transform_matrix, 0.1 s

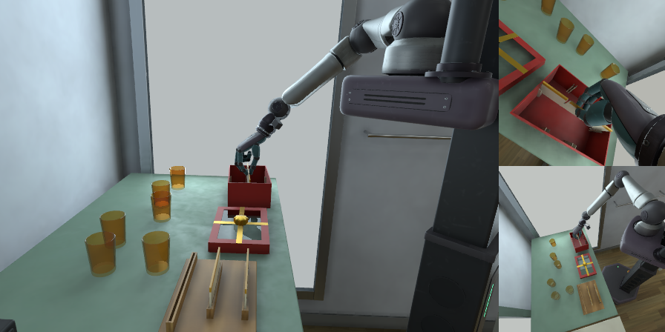R 542 36 894, -7 -4 -100, 59 81 -7, 0, tips 16 43 123, 22 56 123, 4 55 121, -10 40 66, -22 39 60. Base. Camera -215 745 1210, 70 -66 -28, -68 -74 3
matrix: -0.806 0.588 -0.068 0.542 0.591 0.806 -0.040 0.036 0.032 -0.072 -0.997 0.894; gripper: 0.000; thumb: 0.016 0.043 0.123; index: 0.022 0.056 0.123; middle: 0.004 0.055 0.121; ring: -0.010 0.040 0.066; little: -0.022 0.039 0.060
base: 0.000 0.000 0.000

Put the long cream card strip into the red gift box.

matrix: -0.806 0.588 -0.067 0.542 0.591 0.805 -0.040 0.036 0.031 -0.072 -0.997 0.872; thumb: 0.018 0.057 0.118; index: 0.021 0.050 0.121; middle: 0.004 0.050 0.119; ring: -0.010 0.040 0.067; little: -0.021 0.039 0.060
